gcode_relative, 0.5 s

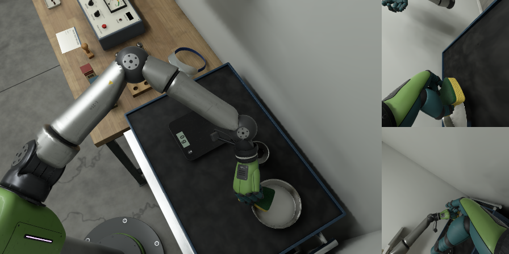R 378 75 1261, -7 99 8, 99 7 -8, 96, tips 15 -12 123, 21 106 124, 4 106 125, -13 107 122, -28 104 102. L 589 384 1042, 52 -4 -86, 8 100 0, 24, tips 14 -19 125, 15 -73 126, 6 -43 72, -10 -41 64, -21 -40 58. Camera 556 138 1949, -22 39 -89, 93 35 -8

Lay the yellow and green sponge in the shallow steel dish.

T1 G91 G1 X0.1 Y0.0 Z0.0
T2 G91 G1 X55.8 Y17.4 Z6.2 A0.1 B0.0 C9.2 S8.4
